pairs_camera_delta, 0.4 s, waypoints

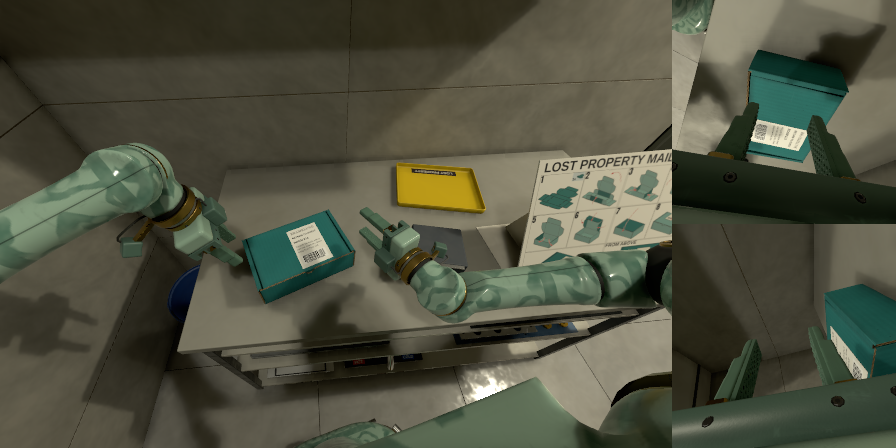R 65 -1 558, -57 -57 59, 5 70 72, 49. L -201 46 502, 28 51 82, -44 -69 58, 50. Base. Head -17 50. Camera 584, 0 -64 -77

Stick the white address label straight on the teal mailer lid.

done
